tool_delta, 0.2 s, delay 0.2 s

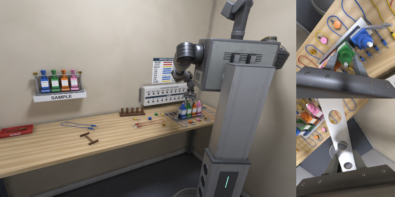R 687 326 1269, 0 100 0, 100 0 3, 43. L 419 540 1428, 0 100 0, -87 1 50, 46. Base. Camera 1477, 2 33 94, 100 -5 0

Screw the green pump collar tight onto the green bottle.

R500500499500500500490 L500500500500500496460 B500500500
